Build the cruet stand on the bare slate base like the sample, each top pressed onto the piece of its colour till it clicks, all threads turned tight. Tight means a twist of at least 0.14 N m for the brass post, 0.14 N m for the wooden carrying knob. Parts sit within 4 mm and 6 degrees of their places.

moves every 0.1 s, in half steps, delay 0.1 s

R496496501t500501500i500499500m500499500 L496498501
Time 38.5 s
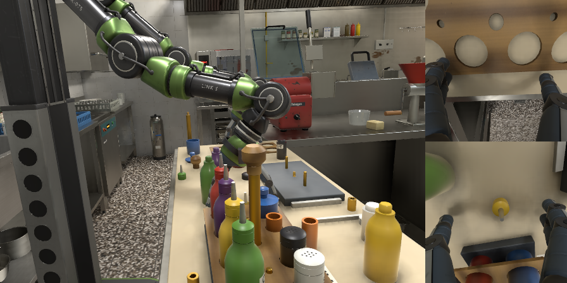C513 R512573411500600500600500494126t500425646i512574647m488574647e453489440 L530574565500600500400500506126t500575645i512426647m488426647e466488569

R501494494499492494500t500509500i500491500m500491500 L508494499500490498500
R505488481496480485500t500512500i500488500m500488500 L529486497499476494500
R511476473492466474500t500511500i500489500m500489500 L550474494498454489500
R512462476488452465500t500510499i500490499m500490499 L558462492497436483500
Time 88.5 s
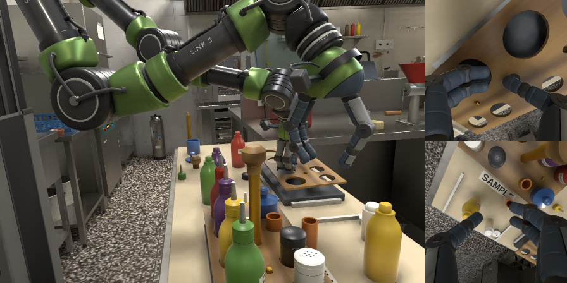C513 R539533359500600500428500569039t500471645i512528646m488528646e446508382 L550567446502600508560493579017t500517629i512483631m488483630e465484465

L497496504501504504500
L497496504501504506500
L497496504501504506500
L497496504499504504500
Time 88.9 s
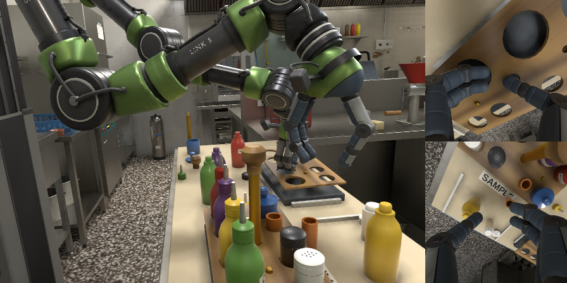C513 R539533359500600500428500569039t500471645i512528646m488528646e446508382 L550567446499600508562494578017t500517629i512483631m488483630e466482464

L497498504498502502500
L497498504496502499500
L495500503496500499500
L495500503494500499500
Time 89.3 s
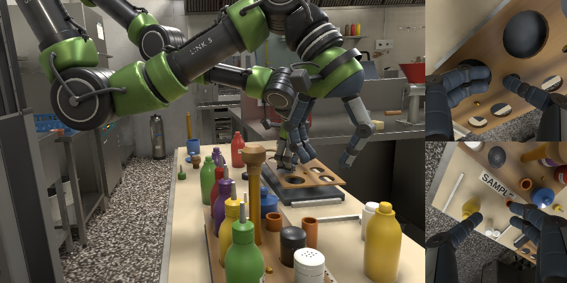C513 R539533359500600500428500569039t500471645i512528646m488528646e446508382 L550567446498600507563496578017t500517629i512483631m488483630e466482465

hold
L497498504496500499500
hold
hold
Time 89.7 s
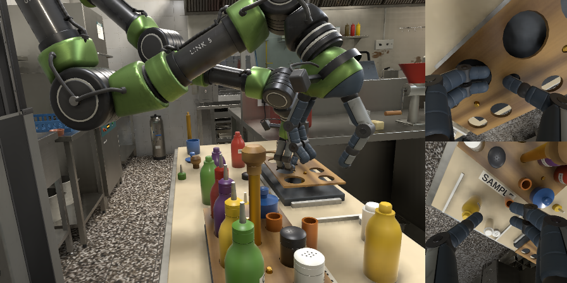C513 R539533359500600500428500569039t500471645i512528646m488528646e446508382 L550568447498600504563498578017t500517629i512483631m488483630e465484466

hold
L496500501496500497500t500497498i500503499m500502499
L495500503494500497500
L495502503494500497500
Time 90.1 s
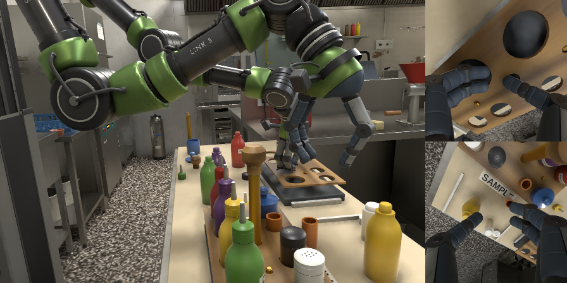C513 R539533359500600500428500569039t500471645i512528646m488528646e446508382 L550568446499600503563498578017t500517629i512484631m488483630e464485466

L495502503494500497500
hold
hold
hold
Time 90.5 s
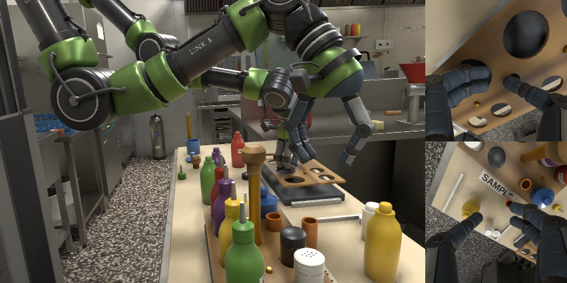C513 R539533359500600500428500569039t500471645i512528646m488528646e446508382 L550568447500600501563499578017t500517629i512484631m488483630e463486468

hold
Lt500497499i500502499
Lt500499500i500501500m500501500
Lt500501500i500499500m500499500
Lt500502500i500498500m500498500
Lt500504500i500496500m500496500
Lt500505500i500495500m500496500
hold
Lm500498500
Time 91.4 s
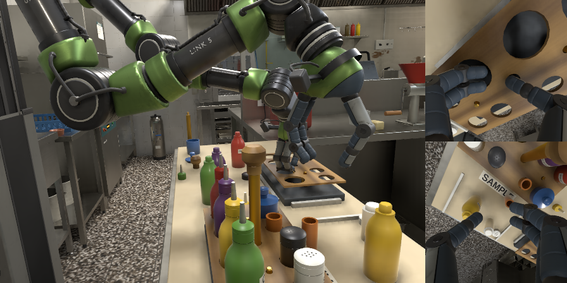C513 R539533359500600500428500569039t500471645i512528646m488528646e446508382 L550569446500600500563499578026t500523629i512479631m488479630e463487468

R497496504 L497494504
R497488506500504500500 L497480504
R499484508500512500500 L495464503
R499494516500524500500 L493442505
R502516525500538500500 L490428512
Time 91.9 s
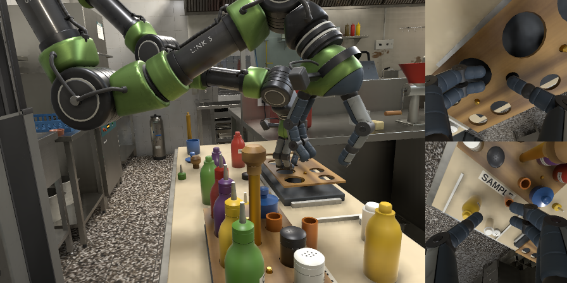C513 R539532359500600500430500572039t500471645i512528646m488528646e447508382 L550565447500600500563499578027t500523629i512478631m488478631e461489468

R502544535500556500500 L474418536500504500500
R503566541498568502500 L455418563500508500500
R503580545498576502500 L436424591500512500500
R503588545498578500500 L425434609500514500500
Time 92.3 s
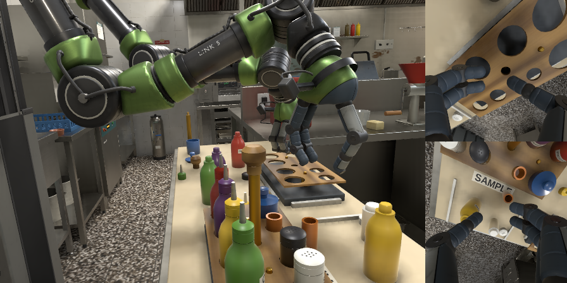C513 R540541365499600501459499591039t500471645i512528646m488528646e449507385 L544552454501600500565499576028t500523629i512478631m488478631e452497475

R499596540498574500500 L417444618500514502500
R497600532498564498500 L414452623500516502500
R496590522500544498500 L414456623500516502500
R498572512500524498500 L414458623500516500500
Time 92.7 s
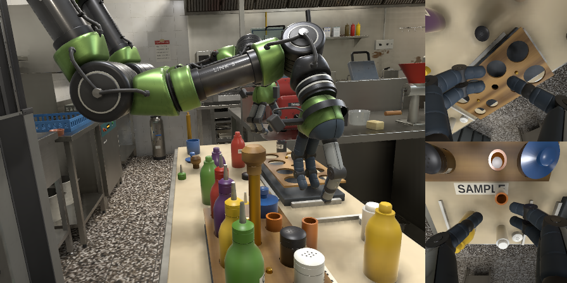C513 R540554370500600500491500600039t500471645i512528646m488528646e452506387 L533545470501600500571500571028t500523629i512478631m488478631e438507485

R497546506 L415458622502516500500
L415460622502516500500
L415460620502516500500
L418462616500514500500
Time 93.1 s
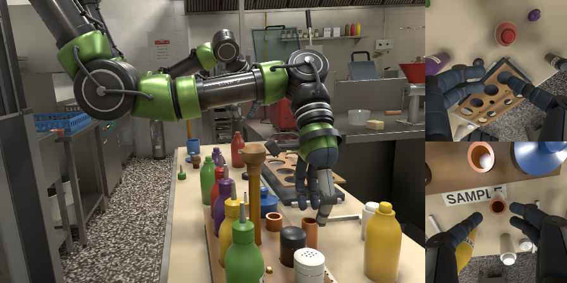C513 R540562371500600500498500600039t500471645i512528646m488528646e452506387 L520538489501600500577500564028t500523629i512478631m488478631e424512493

L431468598500512500500
L445476576500510502500
L466484547
L480492525
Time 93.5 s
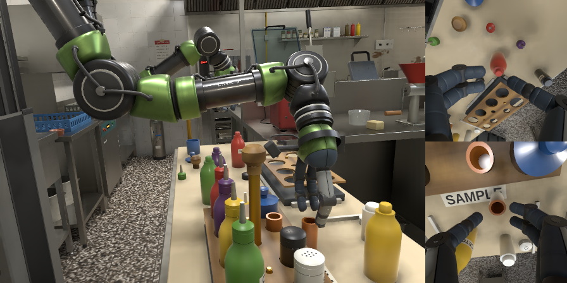C513 R540562371500600500498500600039t500471645i512528646m488528646e453506387 L510533504501600499581500559028t500523629i512478631m488478631e416514496

hold
hold
hold
L498498500
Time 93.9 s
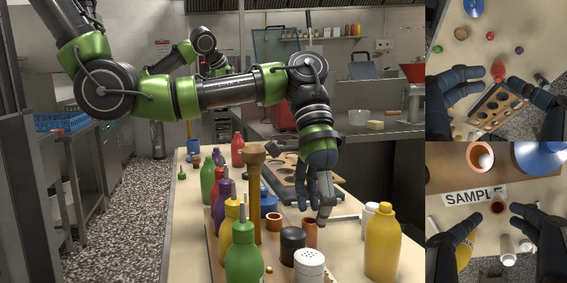C513 R540562371500600500498500600039t500471645i512528646m488528646e453506387 L508533506500600500581500558028t500523629i512478631m488478631e416514496

hold
hold
L498498498
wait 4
R492506501t500501500m500499500
R486516502t500505499i500497500m500497500
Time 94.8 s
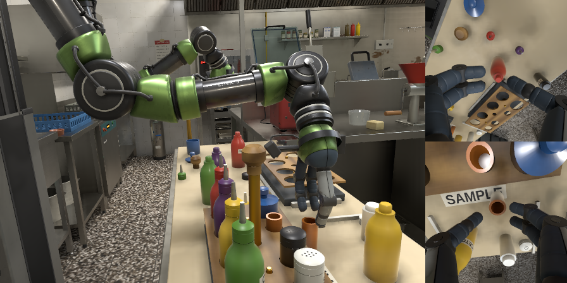C513 R540562371500600500498500600039t500471645i512528646m488528646e452506387 L508533506500600500581500558028t500523629i512478631m488478631e416514496

R486530502t500501500i500500501m500499500
R490536500t500504499i500497500m500497500 L498500500
R496528499t500502500i500497500m500497500
Rt500504500i500495500m500496500
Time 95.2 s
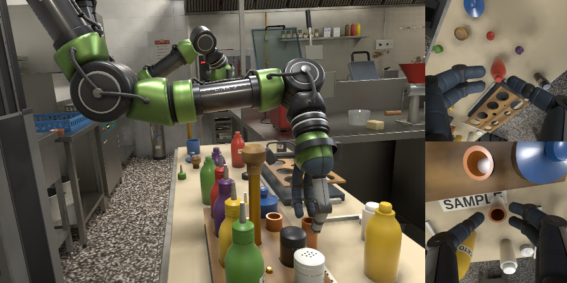C513 R538566372500600500498500600034t500474645i512526647m488525646e451506387 L508533506500600500581500558028t500523629i512478631m488478631e416514496

Rt500503501i500495500m500496500
Rt500504500i500495500m500496500
Rt500504500i500495500m500496500
Rt500504500i500496500m500496500
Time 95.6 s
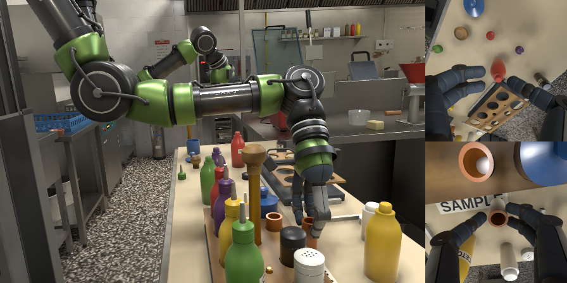C513 R538568371500600500498500600025t500478645i512521647m488521646e451506387 L509533506500600500581500558028t500523629i512478631m488478631e416514496

Rt500503499i500498499m500498499
Rt500506498i500496498m500496499
Rt500508497i500494498m500495498
R498496502
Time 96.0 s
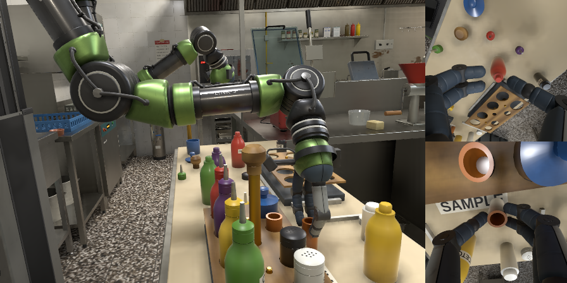C513 R538568371500600500498500600020t500481645i512519646m488519646e451506387 L509533506500600500581500558028t500523629i512478631m488478631e416514496

R498482502m500494499
R499464504500498500500i500494498
R509440520500488500500
R520426540500476500500m500494498
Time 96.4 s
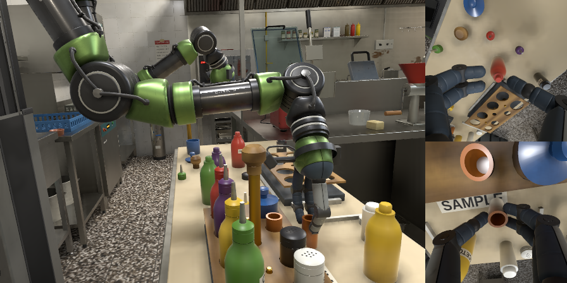C513 R538565372500600500497500600019t500482645i512518646m488518646e451506387 L509533506500600500581500558028t500523629i512478631m488478631e416514496

R532424572500460500500
R540432600500444500500
R542444623500432500500
R539456632500424500500
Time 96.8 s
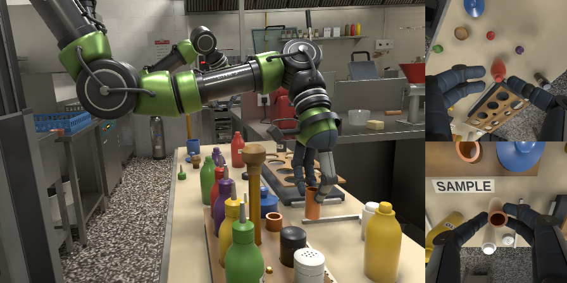C513 R544554383500600500475500597019t500482645i512518646m488518646e454505391 L509533506500600500581500558028t500523629i512478631m488478631e416514496

R538462638500422500500
R535468640500420498500
R533472641500420498500
R533476641500420498500
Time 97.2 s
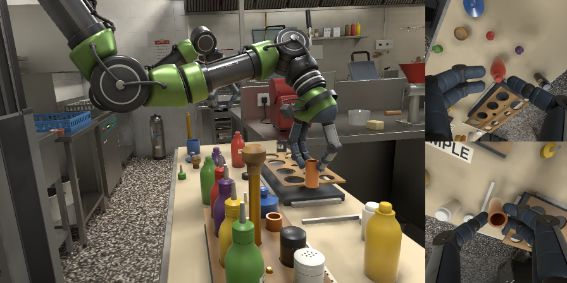C513 R550548408500600500433500574019t500482645i512518646m488518646e456503398 L509533506500600500581500558028t500523629i512478631m488478631e416514496

R535476642502418500500
R535480642502418500500
R535480644502418500500
R533484643502418500500
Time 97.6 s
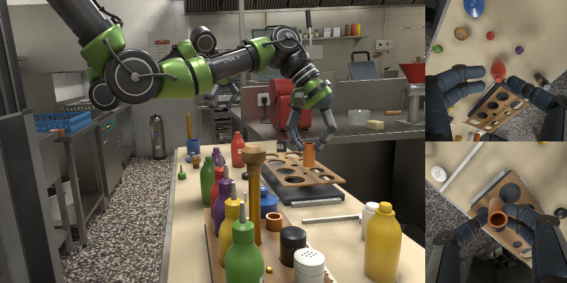C513 R555545427499600500410499543019t500482645i512518646m488518646e460499405 L509533506500600500581500558028t500523629i512478631m488478631e416514496

R533488643502418502500
R533494639501420504500
R531510627501428506500
R526526608503438507500 L498498500
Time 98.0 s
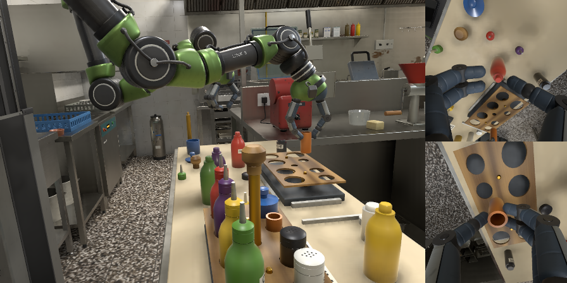C513 R562544452497600499400497495019t500482645i512518646m488518646e468491414 L508533506500600500581500558028t500523629i512478631m488478631e416514496

R518542574503458507500
R507550540
R502540514502490502500
hold
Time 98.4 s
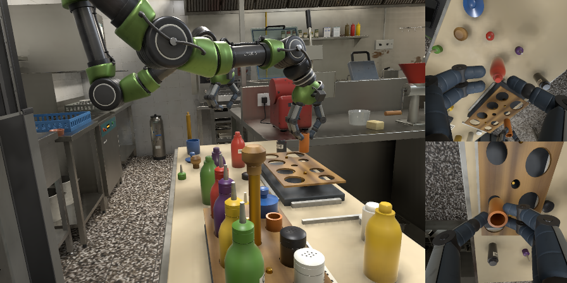C513 R564551462494600498403493477019t500482645i512518646m488518646e474484419 L509533506500600500581500558028t500523629i512478631m488478631e416514496

hold
hold
hold
hold
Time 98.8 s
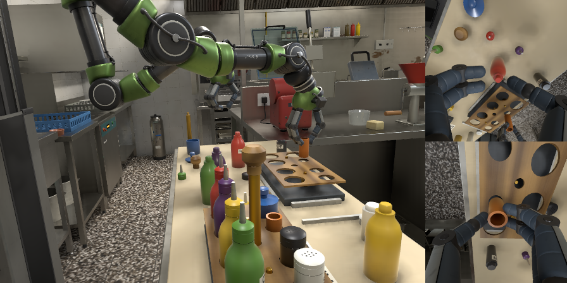C513 R564552462494600499403494476019t500482645i512518646m488518646e474483419 L508533506500600500581500558028t500523629i512478631m488478631e416514496

R498508500
R498518500
R496526499500500498500
R496528497
R494536497503500496500
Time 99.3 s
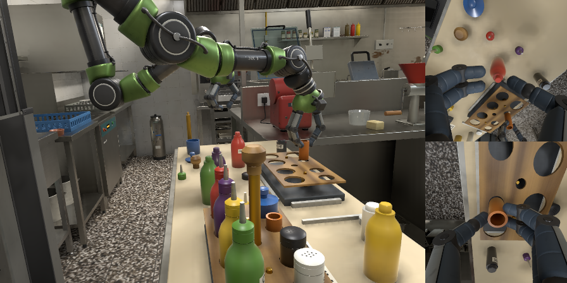C513 R564555462494600499403494476019t500482645i512518646m488518646e475483419 L509533506500600500581500558028t500523629i512478631m488478631e416514496

R494540497505500495500
R495540495505500495500
R494532497
R496520497
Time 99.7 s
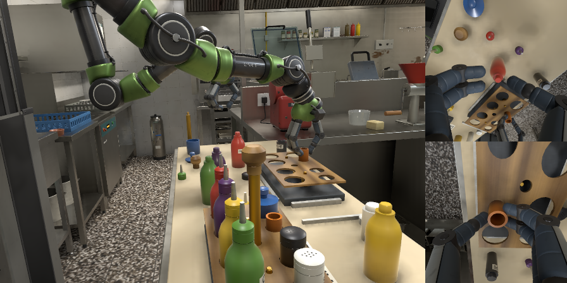C513 R564562462496600501403497476019t500482645i512518646m488518646e474484419 L509533506500600500581500558028t500523629i512478631m488478631e416514496

hold
hold
hold
hold
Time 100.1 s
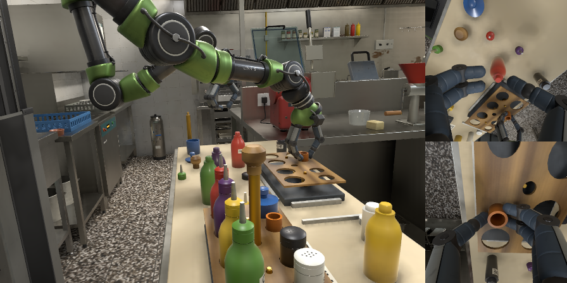C513 R564563462497600501403497476019t500482644i512518646m488518646e474483419 L508533506500600500581500558028t500523629i512478631m488478631e416514496

Rt500503499i500497499m500497499
Rt500499500i500499500m500499500
Rt500498500i500501500m500501500
Rt500497500i500503500m500503500
Rt500497500i500504500m500504500
Rt500497500i500504500m500504500
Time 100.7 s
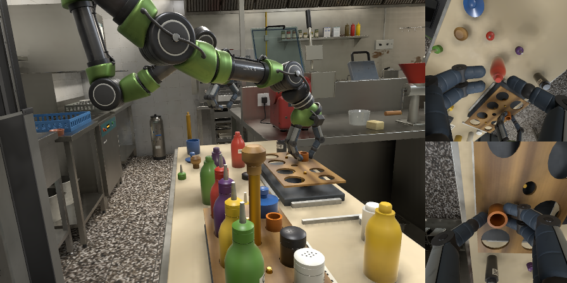C513 R564563462497600501403497476024t500479645i512520646m488520646e474483419 L509533506500600500581500558028t500523629i512478631m488478631e416514496

Rt500497500i500503500m500504500
hold
R496488497t500493500i500507500m500507500
R496474497t500493500
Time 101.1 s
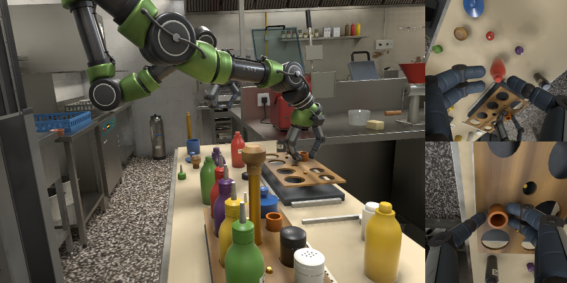C513 R564563462497600501403497476031t500476645i512523646m488524646e474483419 L509533506500600500581500558028t500523629i512478631m488478631e416514496

R499456496500504500500t500492500i500508500m500507500
R497440493500510500500
R498438488500526498500t500497500
R497444479498548498500
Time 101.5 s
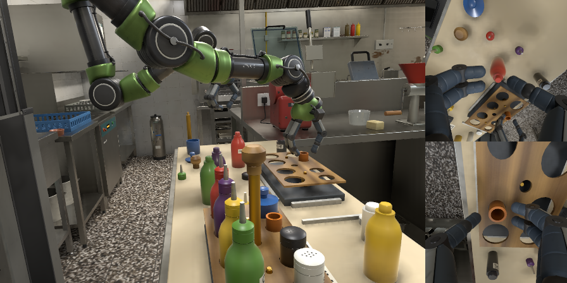C513 R564557462497600501402497479046t500468645i512531646m488531646e472486418 L509533506500600500581500558028t500523629i512478631m488478631e416514496

R499456471499568496500
R498468465499580496500
R498478463499588496500
R500484462501590496500
